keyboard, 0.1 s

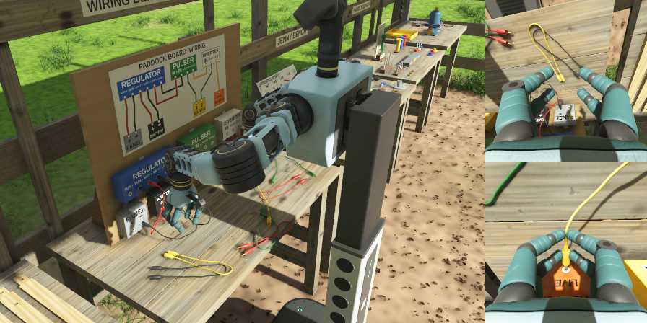R 21 929 1700, -1 100 0, -57 -1 -82, 0, tips 19 -8 129, 19 8 129, -19 11 130, -19 -12 131. L -188 756 977, -5 100 4, -70 0 -72, 35, tips 19 26 131, 19 -26 131, -19 -26 131, -19 26 131. Base. Camera 992, -1 49 87, 100 2 0

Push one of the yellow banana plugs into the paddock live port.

R> a2 w1
